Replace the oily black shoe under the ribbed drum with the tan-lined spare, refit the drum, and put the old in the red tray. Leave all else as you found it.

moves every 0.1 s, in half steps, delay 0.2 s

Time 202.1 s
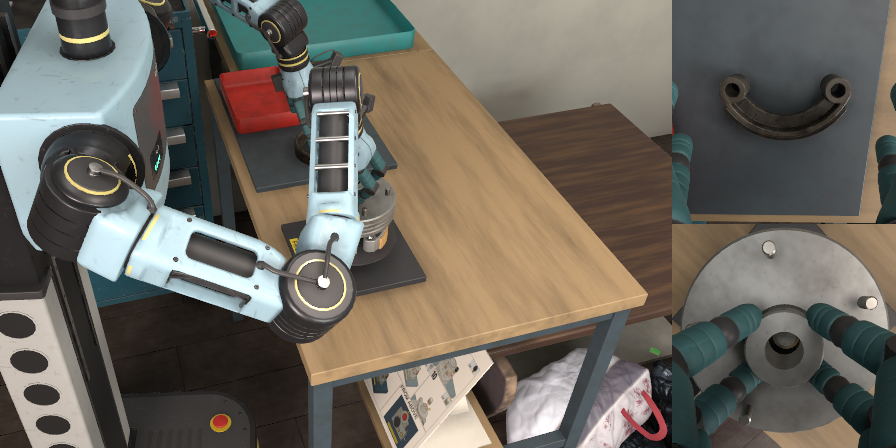C540 R507680490514594529589500455023t519481630i519520630m481520630r481480630e491656403 L488697564522597507531500405112t519566631i519434631m481434631r481567631e411625596

Ri503458471m503461476r503537478
Ri503458471m503461476r503537478
Ri503458471m503461476r503537478
Ri503458471m503461476r503537478
R498500497i503458471m503461476r503537478 L496508498497500507500
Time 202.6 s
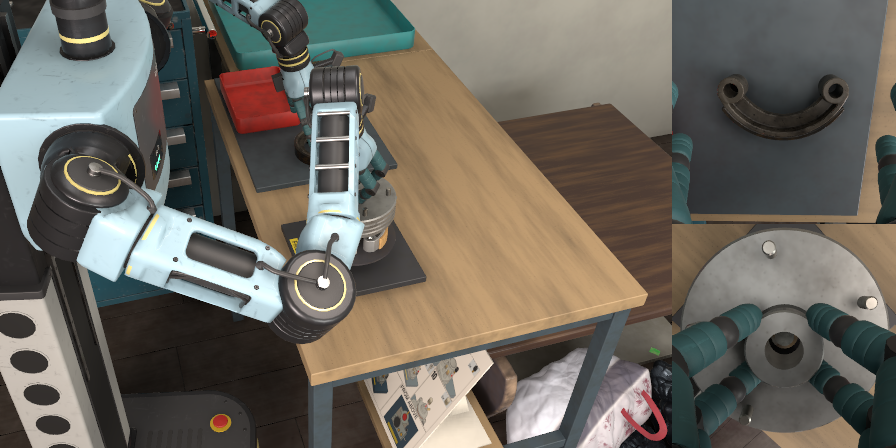C540 R507680490514594529589500455023t519481630i519520630m481520630r481480630e491656403 L488697564522597507531500405112t519566631i519434631m481434631r481567631e411625596

R496508495i503458471m503461476r503537478 L497522500494500519500
R496518495i503458471m503461476r503537478 L497540500489500530500
R498526497i503458471m503461476r503537478 L499558498488498535500
R498534497501500502500i503458471m503462476r503537478 L498564497491498531500
R498540497i503458471m503462476r503537478 L498562497494500522500
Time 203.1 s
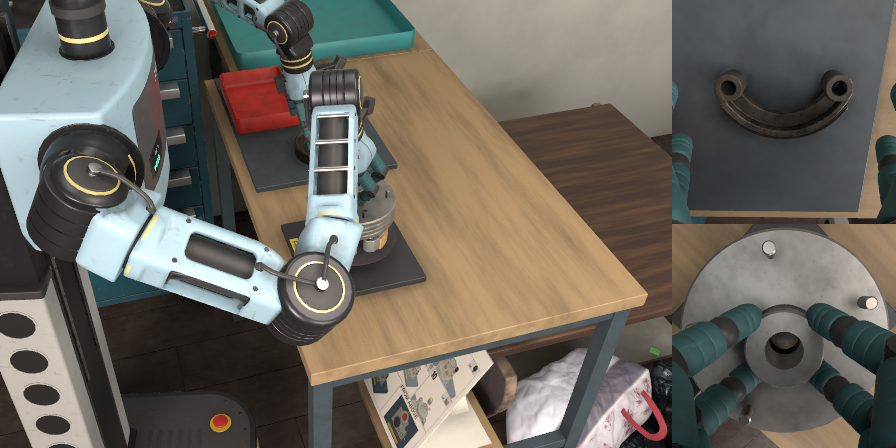C540 R507682490515594530589500455023t519481630i519520630m481520630r481480630e490657402 L488701564512599504531500405112t519566631i519434631m481434631r481567631e417628596

R498542497i503458471m503461476r503537478 L496546498
R495538496i503458471m503462476r503537478 L496528498
R496528498i503459471m503462476r503537478 L496512498
R498516497i503458471m503462476r503537478
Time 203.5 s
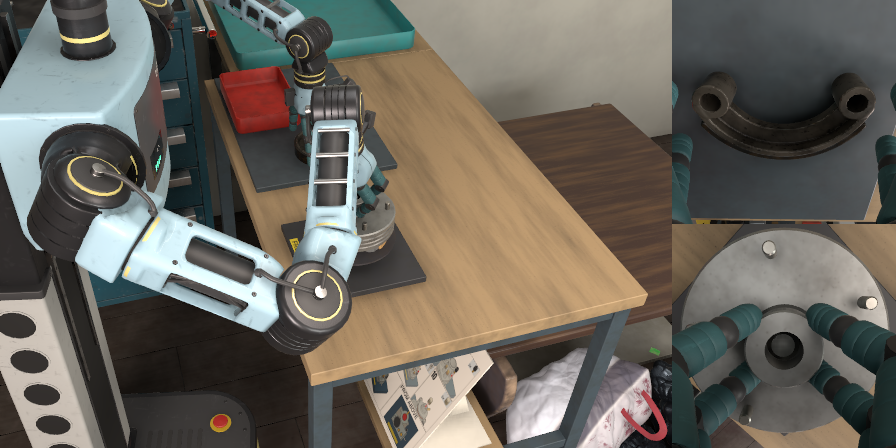C540 R507689490514594530589501455023t519481630i519520630m481520630r481480630e489659401 L488710564500600500531500405112t519566631i519434631m481434631r481567631e422632596

Ri503458471m503462476r503537478
Ri503459471m503462476r503537478
Ri503459471m503462476r503537478
Ri503459471m503462476r503537478
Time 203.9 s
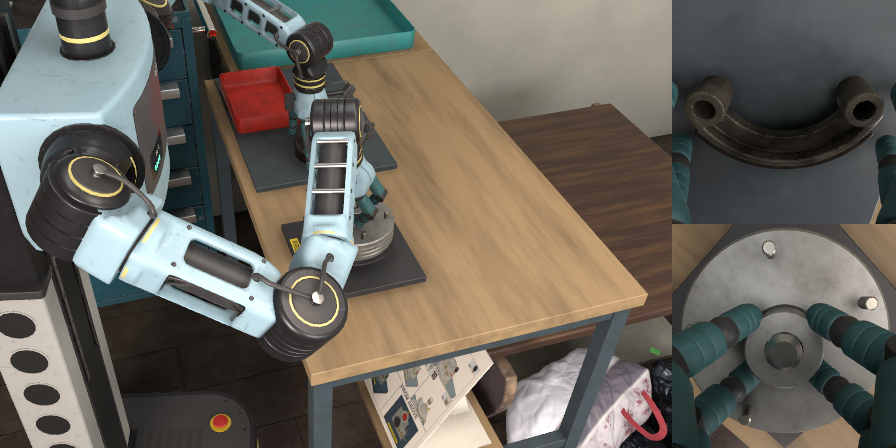C540 R507692490514594530589501455023t519481630i519520630m481520630r481480630e488660401 L488711564500600500531500405112t519566631i519434631m481434631r481567631e422632596

Ri503459471m503462476r503537478
R498502497t499514495i502476489m502479491r502521491 Lt500488500i500512500m500512500r500488500
Rt500501500i500501500m500501500r500501500
Rt500498500i500502500m500502500r500498500 Lt500488500i500511500r500489500
Rt500496500i500504500m500504500r500496500 Lt500497500i500503499m500510499r500490499
Rt500489500i500510500m500510500r500490500 Lt500502500i500497500m500510499r500489499
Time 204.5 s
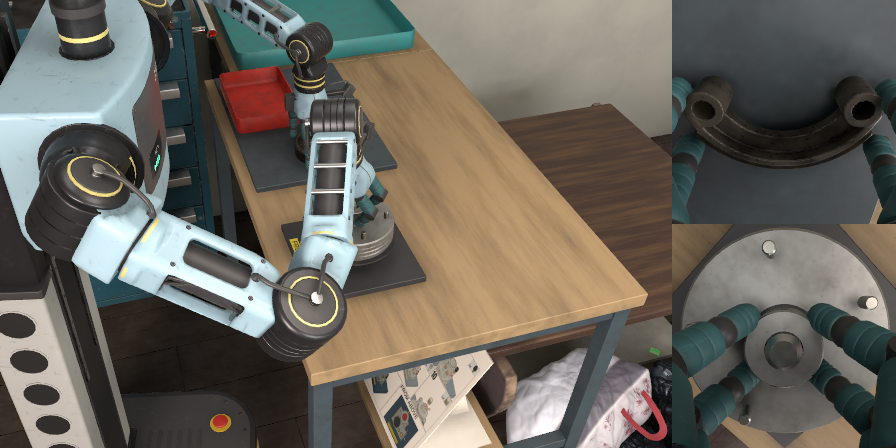C540 R507692490514594530589501455027t519479631i519522630m481522630r481478631e488660401 L488711564500600500531500405099t519557631i519442631m481445632r481556631e422632596

Rt500487500i500512500m500513500r500487500 Lt500493501i500510502m500507501r500493501
Rt500491500i500509500m500515501r500487500 Lt500478501i500532502m500524501r500476501
Rt500497500i500504500m500513501r500493500 Lt500465499i500551496m500541495r500459495
R499500498m500510501r500499500 Lt500462497i500556492m500547490r500455490
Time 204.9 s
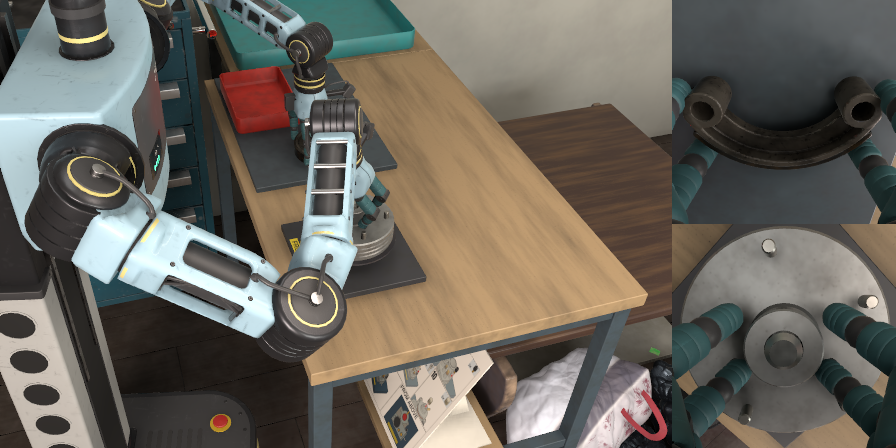C540 R507692490514594530589501455049t519467631i519532631m481531630r481467631e488660401 L488711564500600500531500405096t519555631i519443631m481453632r481545632e422632596

Rm500508500 Lr500458490
R499490498m500505500r500502500 L499490498i500556492m500545490
R499472498 L499474498i500555492r500459491
R498448494500502500500m500498500e507486507 L499450498
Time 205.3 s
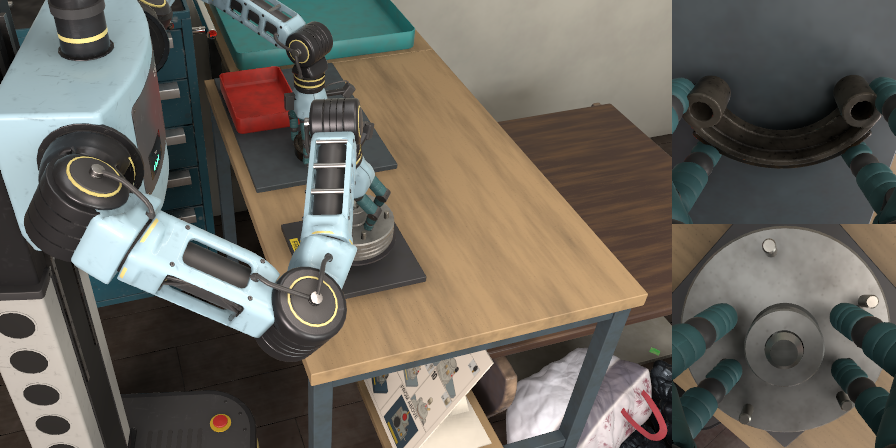C540 R507692490514594530589501455050t519467631i519533631m481539631r481466631e488660401 L488711564500600500531500405093t520553631i519444631m481455632r481542632e422632596

R499424486500504497500m500494500 L496422498
R503416463500508490500m500493500 L492410503502500499500
R511424433500512483500 L488412511505500496500
R520438402500518476500 L475430530510500493500
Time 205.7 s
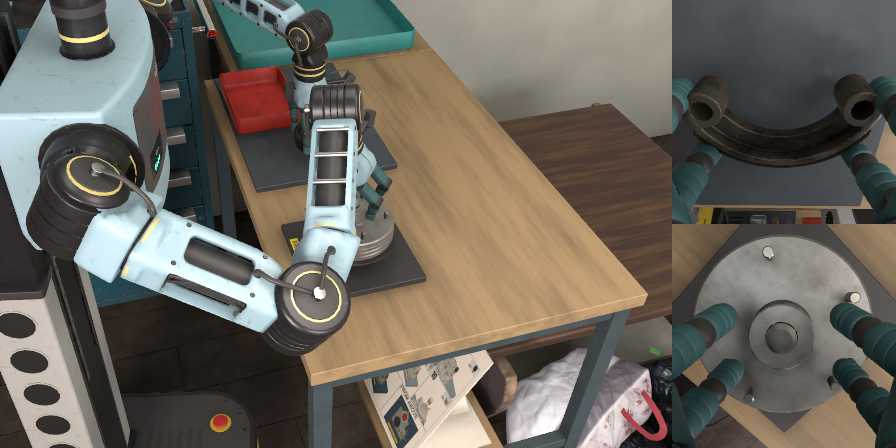C540 R507682488516594530588500453050t519467631i519533631m481536631r481467631e490657401 L487701564501600500531500405093t521553631i519444631m481456632r481542633e420629596

R526452375501522470500 L460450554515500487500e419468494
R527458363499526468500 L443470578520500483500e395460484
R526464361499526468500 L430482597520498480500e376456471
R523470378499524471500 L422490608518498484500e376456461
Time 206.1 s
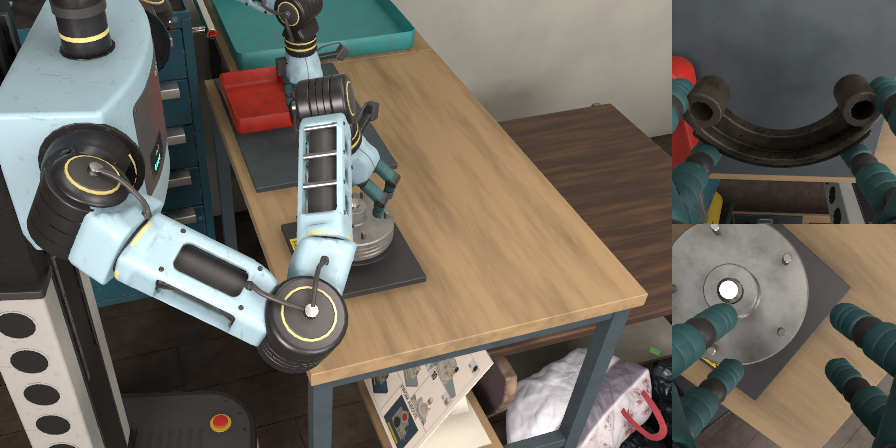C540 R512674472532590528582488444050t519467631i519533631m481533631r481467631e487654386 L483692571507600507531504405093t521553631i519444631m481456632r481542633e409624595

R519476403499518478500 L420496614511500492500
R514484433498512484500 L419500617501500502500
L420504619489500513500
L425506615483500517500t498464498i501555492m501545490r501460491
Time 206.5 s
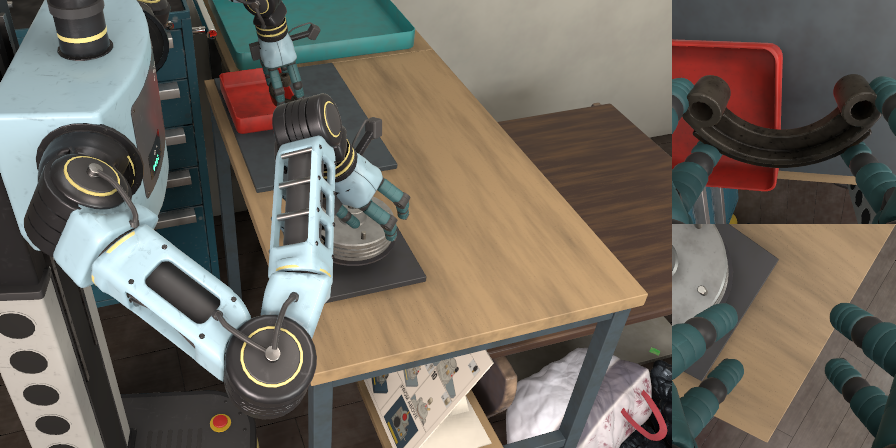C540 R515669455546585524573478436050t519467631i519533631m481533631r481467631e480651372 L471691589513598513532509406093t521553631i519444631m481456632r481541633e391617589

L433508602480500520500i501555492m501544490r501460491e488500494
L447512580483500517500i501555492m501544490r501460491
L464518553489500513500i501555492m501544490r501460490
L478518528493500507500i502556492m502544490r502460490
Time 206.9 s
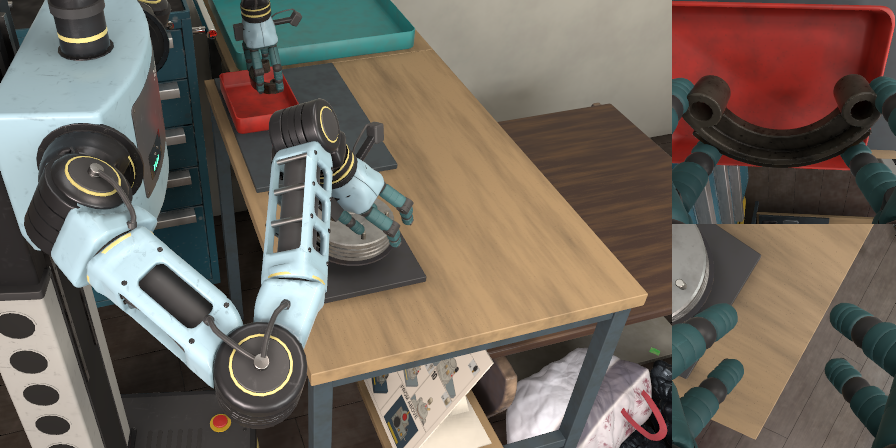C540 R516669454548584523572476435050t519467631i519533631m481533631r481467631e480651371 L460693605504600503531502405093t520553631i519444631m481456632r481541633e387616587

Li502556492m502544490r502460490
Li502556492m502544490r502460491
L497500500i502556492m502544490r502460491
Li502556492m502544490r502460491
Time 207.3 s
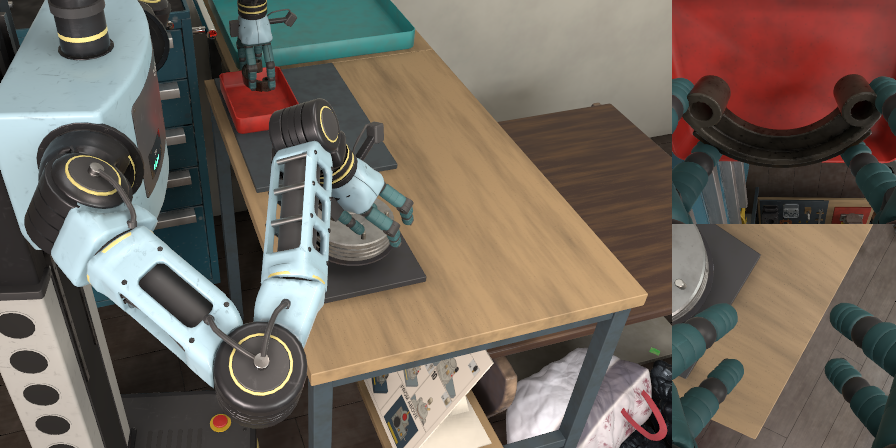C540 R516669454548585523572476435050t519467631i519533631m481533631r481467631e479651371 L458696609500600500531500405093t520553631i519444631m481456632r481541633e388617588

Li502556492m502544490r502460490
Li502556492m502544490r502460490
L499508498i502556492m502544490r502460490
L500524497i502556492m502544490r502460491
L502546499i502556492m502544490r502460491
L502564499t497463497i502556492m502544490r502460490
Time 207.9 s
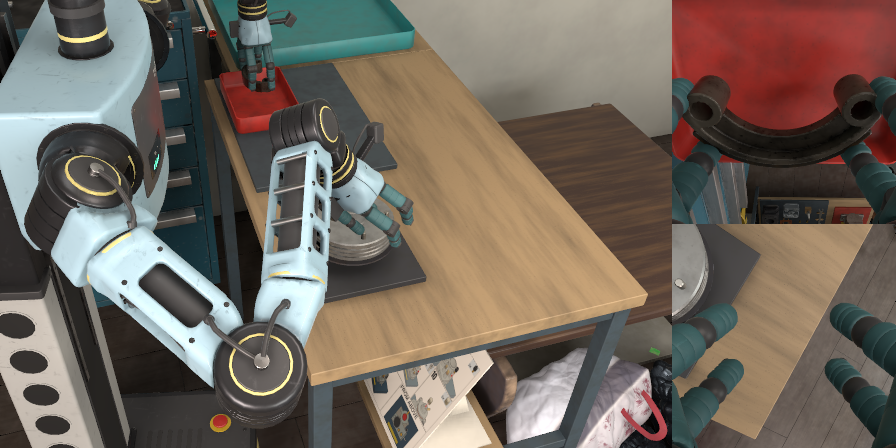C540 R516669454548585523572476435050t519467631i519533631m481533631r481467631e480651371 L458697609500600500531500405093t520553631i519444631m481456632r481541633e388617588

L500568500i502556492m502544490r502460490
L499560498i502556492m502544490r503460491
L496542498i503556492m503544490r503460491
L498524497i503556492m503544490r503460491
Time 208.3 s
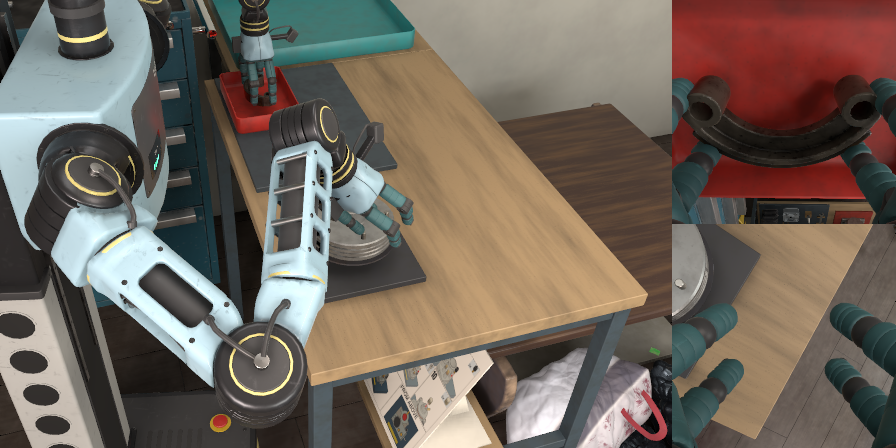C540 R516669454548585523572476435050t519467631i519533631m481533631r481467631e480651371 L458707609500600500531500405093t520553631i519444631m481455632r481541633e392618590

L497510500503498500500i503556492m503544490r503460491
L499502498i503556492m503544490r503460491
Li503556492m503544490r503460491
L499502498500500500500i503556492m503544490r503460491
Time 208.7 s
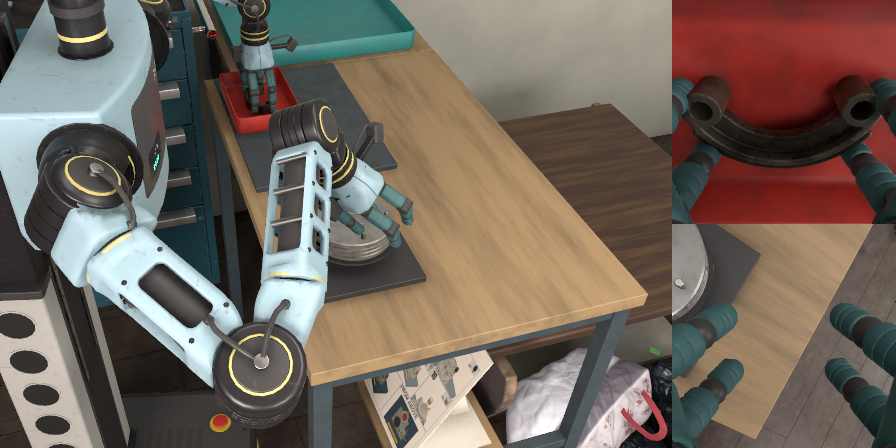C540 R516669453548584523572476435050t519467631i519533631m481533631r481467631e479651371 L458710609500600500532501405093t520553631i519444631m481455632r481541633e393618591

Li503556492m503544490r503460491
Li503556492m503544490r503460491
Li503556492m503544490r503460491
Lt499481501i502529501m502523498r502479498
L497500500t500501500i500501500m500501500r500501500
L497498500t500502500i500498500m500498500r500502500
L499494498t500504500i500496500m500496500r500504500
L499486498t499509500i500492500m500486500r500516500
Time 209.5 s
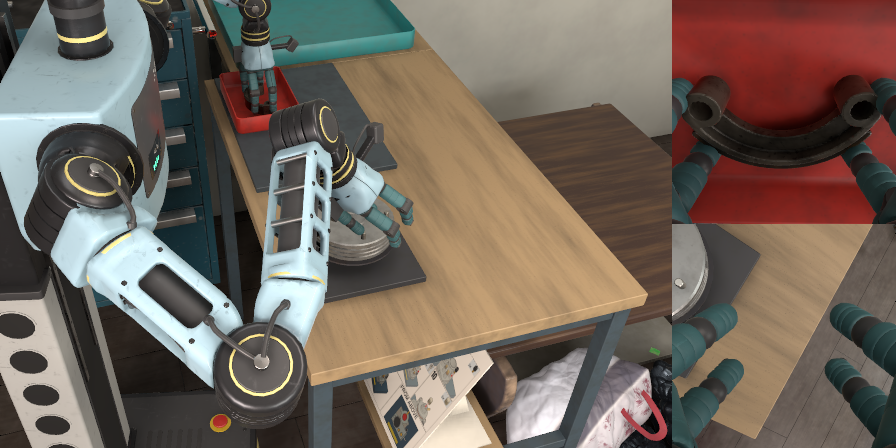C540 R516669453548585523572476435050t519467631i519533631m481533631r481467631e480651371 L458710609499600500532500405097t520555630i519442631m481454632r481543632e393619591

L499474498t499510500i500492500m500479498r500525498
L500452497t499508500i500495500m500483498r500520498e479496491
L501428494502500499500m500491498r500510498e473496487
L511412485504504495500t499500501m500498500
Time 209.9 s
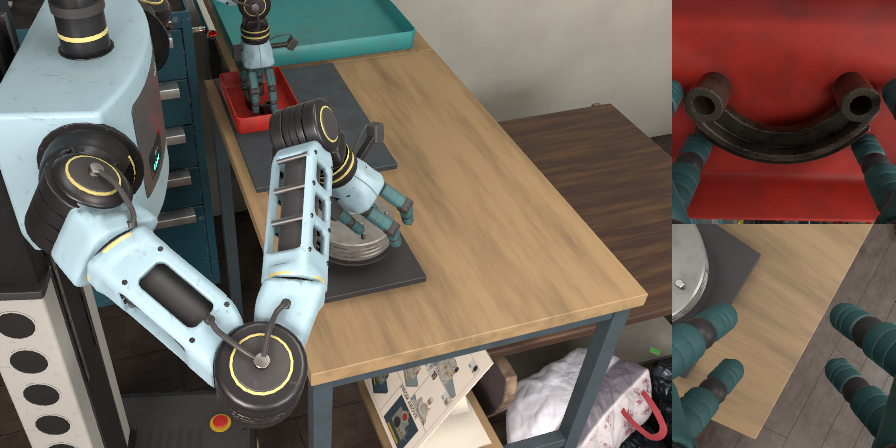C540 R516669454548585523572476435050t519467631i519533631m481533631r481467631e480651371 L458708609500600500532500405112t519565630i519434631m481439632r481561633e392618590

L527406473507508490500
L549410452513514483500i500501500
L571418434519518479500
L588426420523522474500
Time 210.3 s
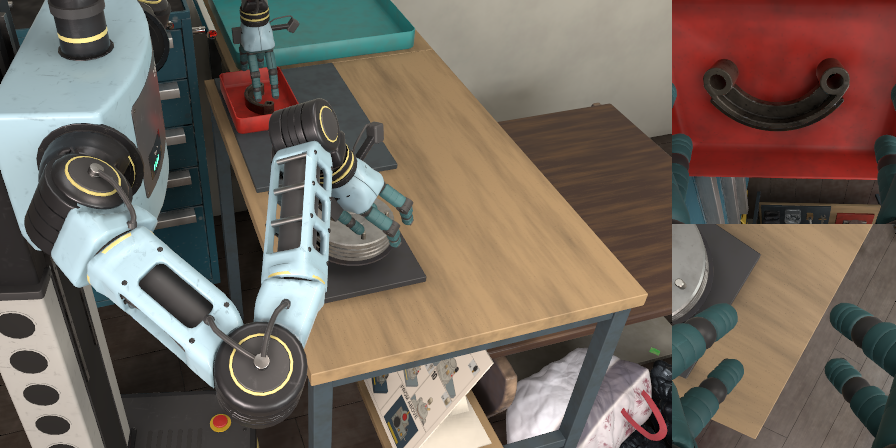C540 R516669454548585523572476435050t519467631i519533631m481533631r481467631e480651371 L461695607503600503530502404112t518566631i519433631m481434631r481566631e388617588

L596430414525524470500
L599432412527526469500e530514518
L601432410525526467500e544522523
L597434413525524467500
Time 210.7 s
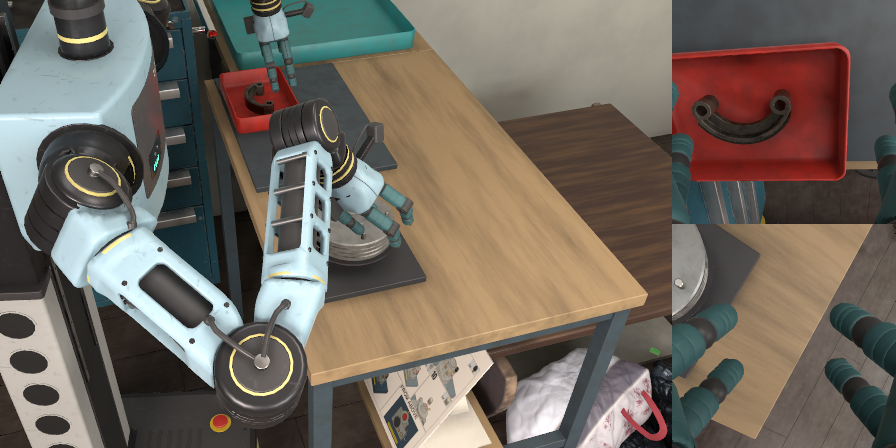C540 R516669453548585523572476435050t519467631i519533631m481533631r481467631e480651371 L474684596517597514519511402112t518566631i519434631m481434631r481566631e390617589

L591436417525522470500
L577446430520520473500
L559458445516516478500
L539472462
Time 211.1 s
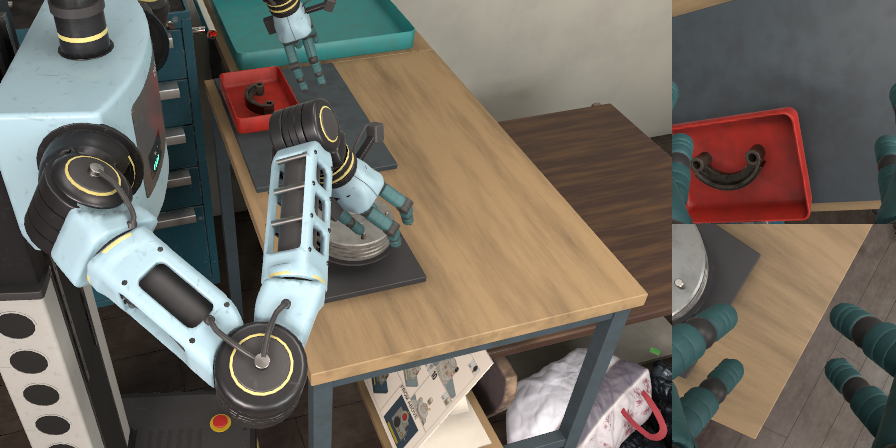C540 R516669454548585523572476435050t519467631i519533631m481533631r481467631e480651371 L490673583535591524509523403112t518566631i519434631m481434631r481566631e399621593

L519484479506506491500
L507492490
hold
hold
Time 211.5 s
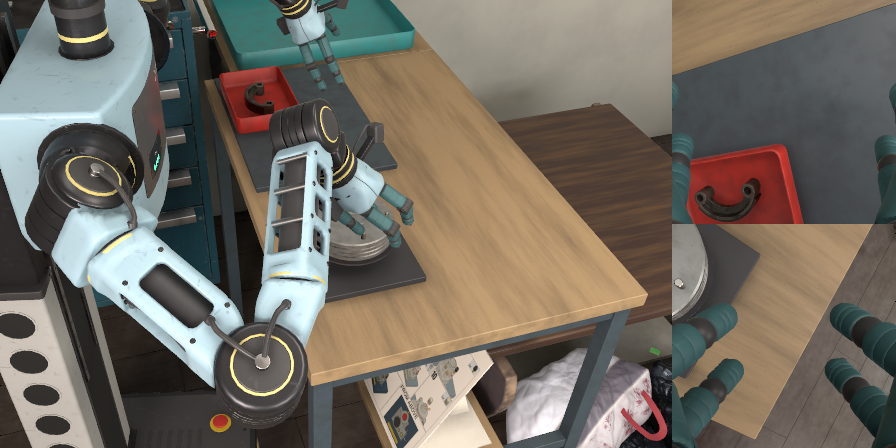C540 R516669453548585523572476435050t519467631i519533631m481533631r481467631e480651371 L497669578543586527506528404112t518566631i519434631m481434631r481566631e403622594

L499498498
hold
hold
hold
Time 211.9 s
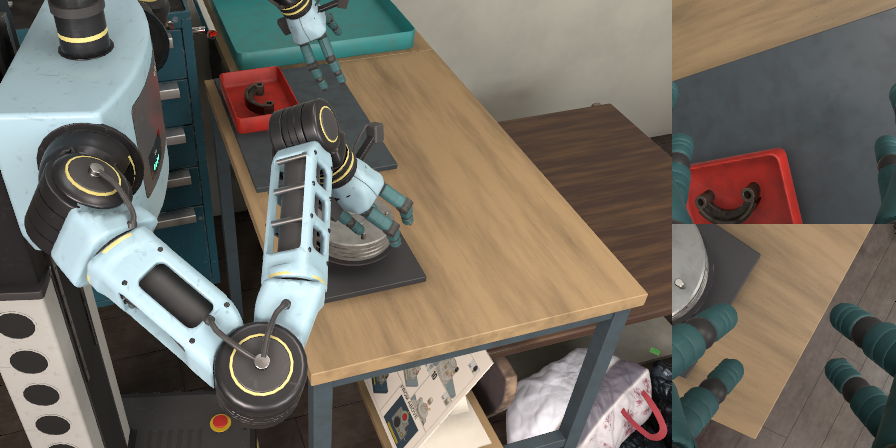C540 R516669453548585523572476435050t519467631i519533631m481533631r481467631e480651371 L497669577544586527506528404112t518566631i519434631m481434631r481566631e403622594

hold
hold
hold
hold
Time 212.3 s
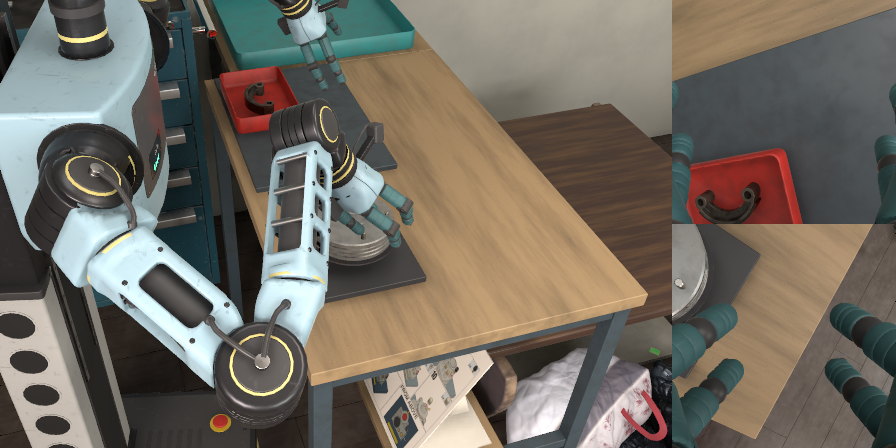C540 R516669453548585523572476435050t519467631i519533631m481533631r481467631e480651371 L497669577544586527506528404112t518566631i519434631m481434631r481566631e403622594

hold
hold
hold
hold
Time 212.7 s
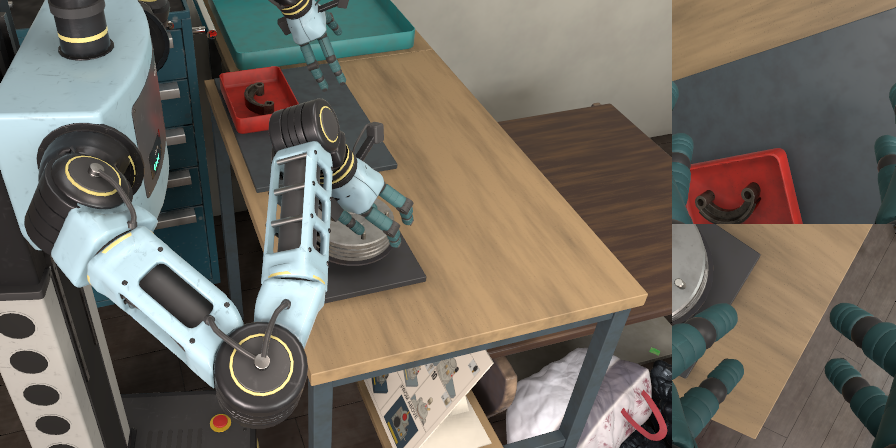C540 R516669453548585523572476435050t519467631i519533631m481533631r481467631e480651371 L497669577544586527506528404112t518566631i519434631m481434631r481566631e403622594

done
